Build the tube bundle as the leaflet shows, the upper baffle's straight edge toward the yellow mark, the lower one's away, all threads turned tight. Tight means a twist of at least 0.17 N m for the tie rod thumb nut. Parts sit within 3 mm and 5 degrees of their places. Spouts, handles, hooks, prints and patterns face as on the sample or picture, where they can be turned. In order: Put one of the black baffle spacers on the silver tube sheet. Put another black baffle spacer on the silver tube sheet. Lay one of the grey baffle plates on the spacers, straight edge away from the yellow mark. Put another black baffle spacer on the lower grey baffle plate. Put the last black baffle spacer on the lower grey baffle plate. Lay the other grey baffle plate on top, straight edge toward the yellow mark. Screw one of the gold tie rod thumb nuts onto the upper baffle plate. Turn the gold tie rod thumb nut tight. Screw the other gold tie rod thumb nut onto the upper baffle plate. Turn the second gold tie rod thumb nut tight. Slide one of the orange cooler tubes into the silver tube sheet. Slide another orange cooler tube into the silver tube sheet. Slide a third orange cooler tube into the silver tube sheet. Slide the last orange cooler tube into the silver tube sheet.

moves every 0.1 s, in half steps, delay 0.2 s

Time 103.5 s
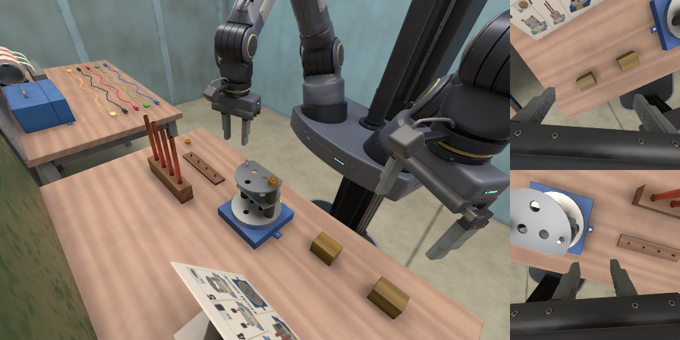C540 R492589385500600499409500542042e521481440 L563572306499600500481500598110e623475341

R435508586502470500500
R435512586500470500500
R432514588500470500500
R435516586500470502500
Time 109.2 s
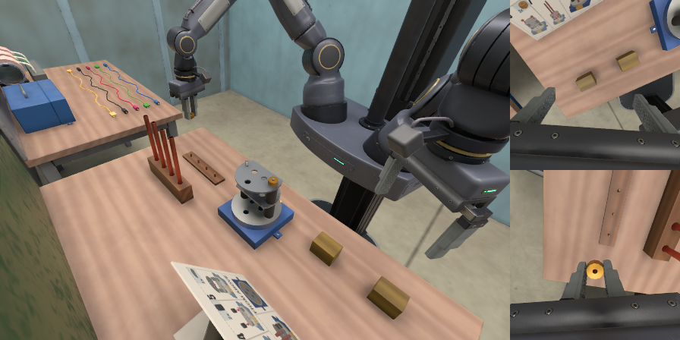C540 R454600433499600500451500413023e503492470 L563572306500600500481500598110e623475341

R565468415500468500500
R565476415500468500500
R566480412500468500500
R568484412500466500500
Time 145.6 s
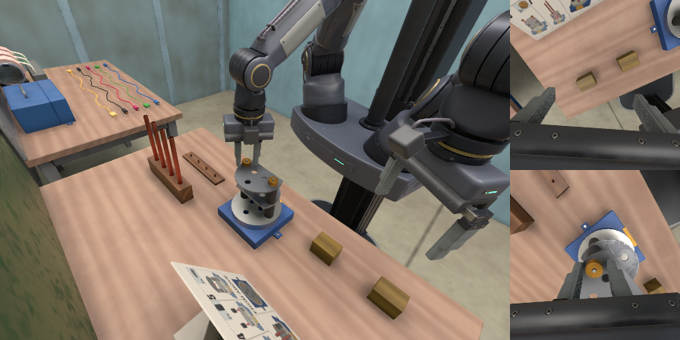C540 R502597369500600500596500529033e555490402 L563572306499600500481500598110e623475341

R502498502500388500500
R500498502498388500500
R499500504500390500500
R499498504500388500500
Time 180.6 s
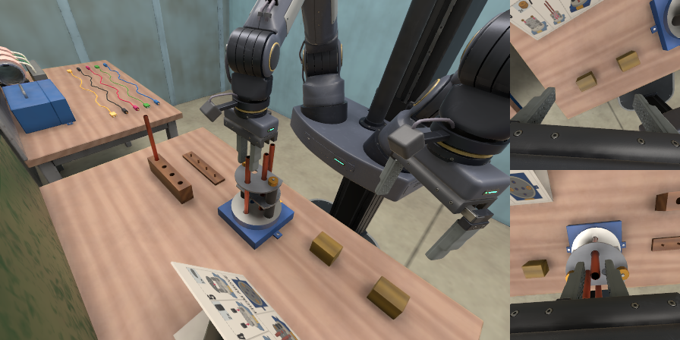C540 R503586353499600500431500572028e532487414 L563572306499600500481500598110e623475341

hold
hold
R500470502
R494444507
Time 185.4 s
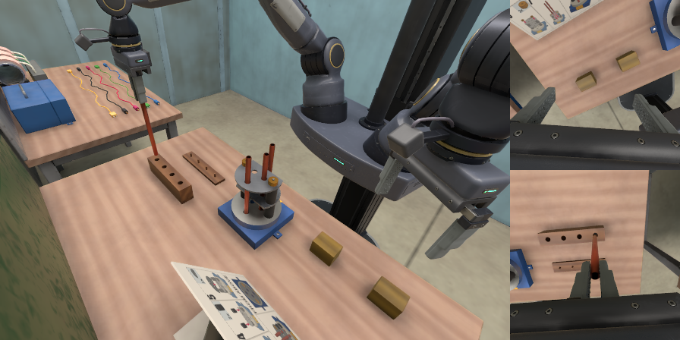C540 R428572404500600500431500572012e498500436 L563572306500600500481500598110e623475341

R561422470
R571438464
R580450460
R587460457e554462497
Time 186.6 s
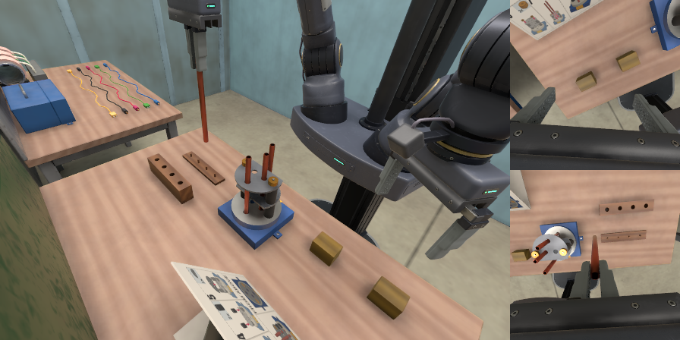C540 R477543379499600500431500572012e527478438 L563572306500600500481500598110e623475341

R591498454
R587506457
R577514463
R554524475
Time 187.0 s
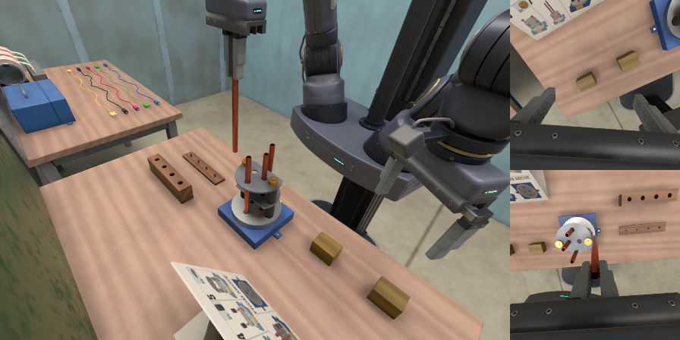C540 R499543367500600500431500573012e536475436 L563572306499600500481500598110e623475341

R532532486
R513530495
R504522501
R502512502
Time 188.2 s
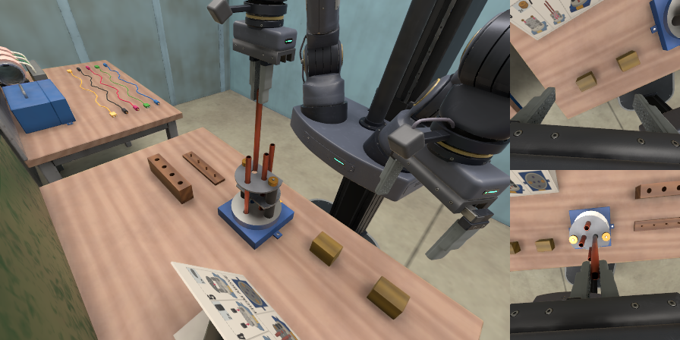C540 R507551363500600500431500572012e538476433 L563572306499600500481500598110e623475341

hold
R501504504
R501510504
R501514504
R502520502
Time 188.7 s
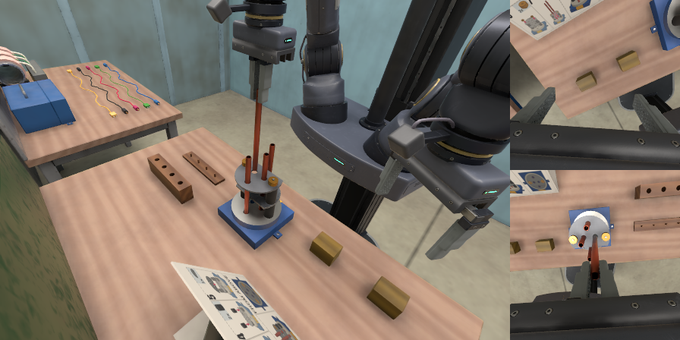C540 R507552363500600500431500572012e537476433 L563572306499600500481500598110e623475341

R502532502
R502542502500500502500
R500552502
R500558502
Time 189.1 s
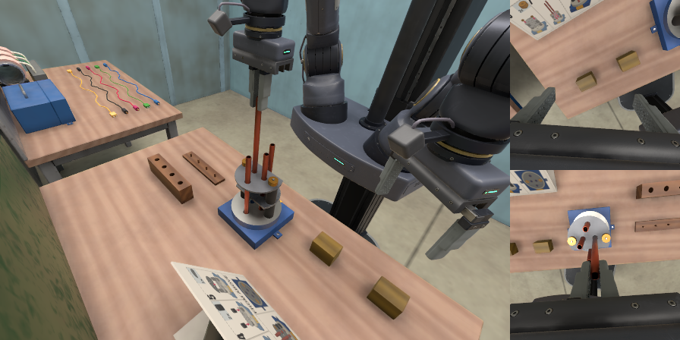C540 R507556363500600500431500572012e537476432 L563572306499600500481500598110e623475341

R500562502e497508477
R501564504e497510475
R502560502
R502560502
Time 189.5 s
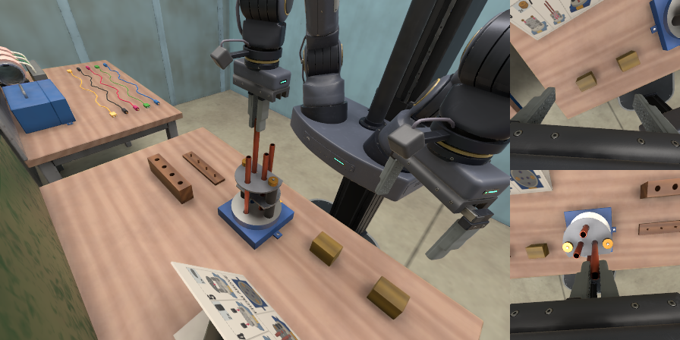C540 R507571363499600500431499572012e536478427 L563572306499600500481500598110e623475341

R502548502
R501536504
R502522502
R502516502
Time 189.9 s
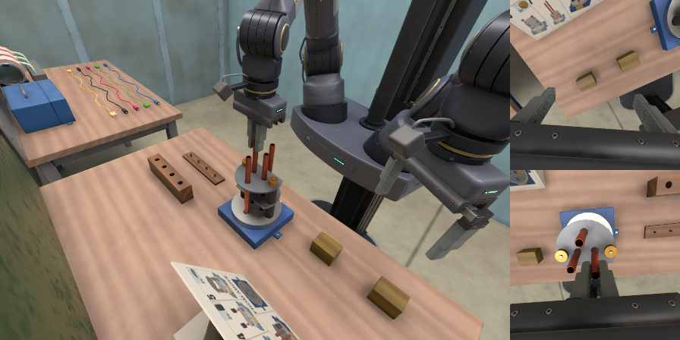C540 R507583363499600500431499572012e534481423 L563572306499600500481500598110e623475341

R502508502
hold
hold
hold
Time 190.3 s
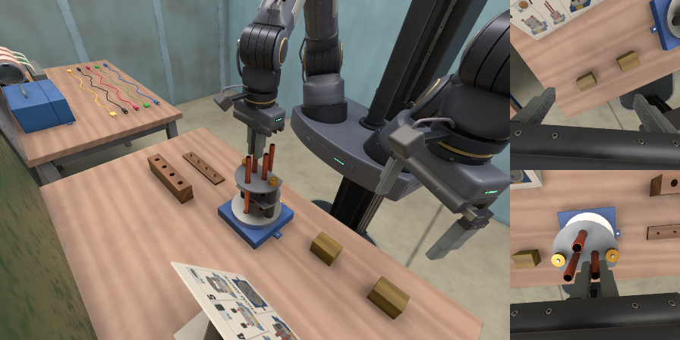C540 R507586363499600500431499572012e534482422 L563572306499600500481500598110e623475341

R500500502498500500516
hold
hold
hold
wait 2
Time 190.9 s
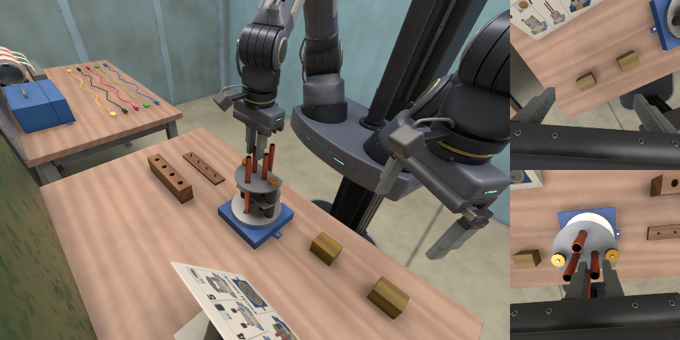C540 R507586363499600499431500572028e533482422 L563572306499600500481500598110e623475341

hold
hold
hold
R502470502
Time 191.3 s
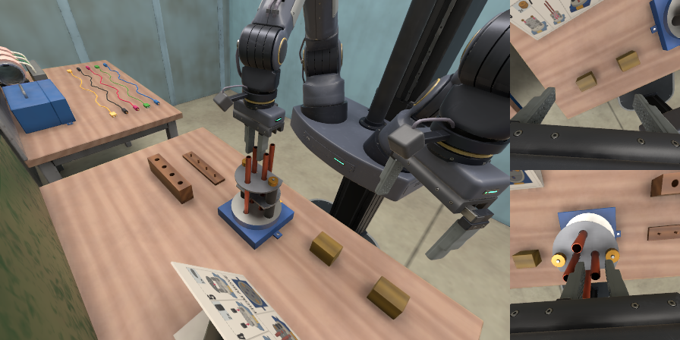C540 R507586363499600499431500572028e533482422 L563572306499600500481500598110e623475341

R501440504
R499420514
R498418528
R496428550
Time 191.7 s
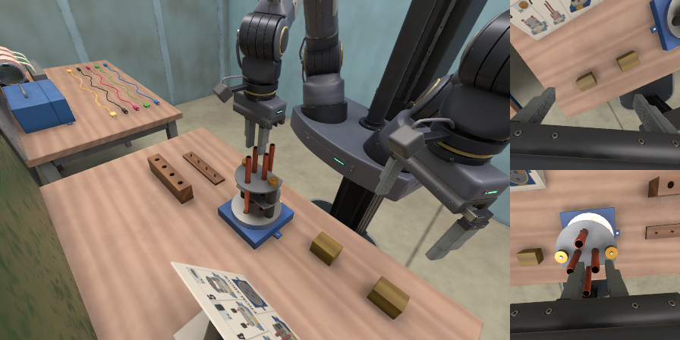C540 R507580363499600499431500572028e534480425 L563572306499600500481500598110e623475341

R493442570
R491460584
R491470592
R491480590
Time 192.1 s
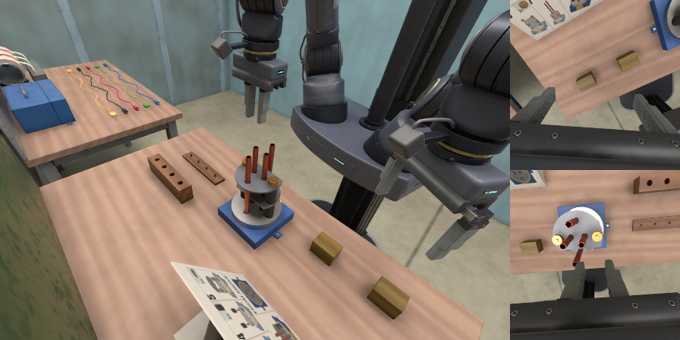C540 R506565373499600499431500572028e537474438 L563572306499600500481500598110e623475341

R492484586
R493488572
R495490554
R498494528
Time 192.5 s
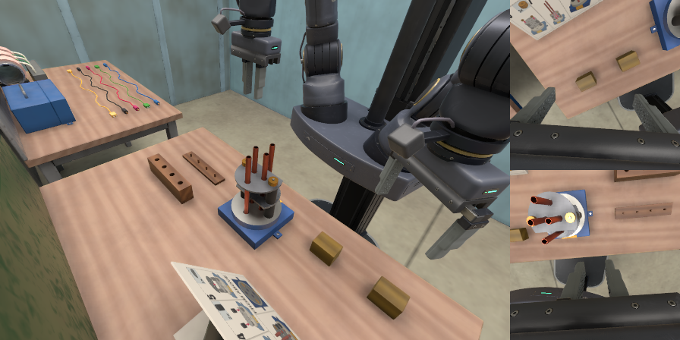C540 R503560391499600499431500572028e539471456 L563572306499600500481500598110e623475341

R500498510
hold
hold
hold
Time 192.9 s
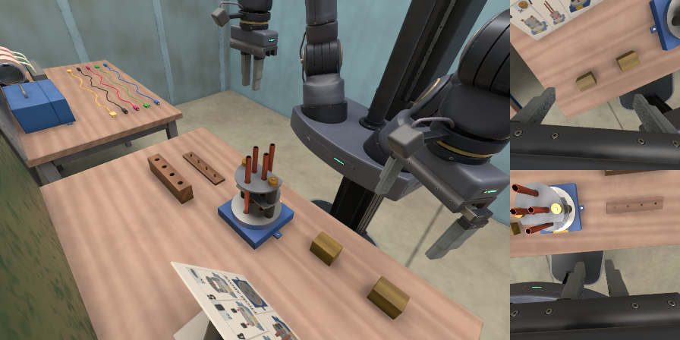C540 R502558399499600499431500572028e540471462 L563572306500600500481500598110e623475341

hold
hold
R502498500
hold
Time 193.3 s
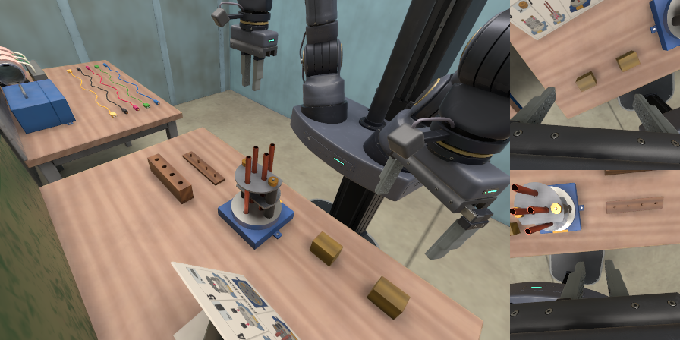C540 R503559399499600499431500572028e540471462 L563572306499600500481500598110e623475341

hold
hold
hold
hold
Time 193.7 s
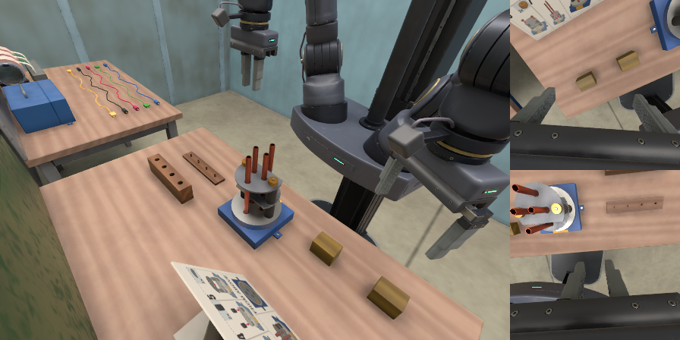C540 R503558398499600499431500572028e540471462 L563572306499600500481500598110e623475341

done
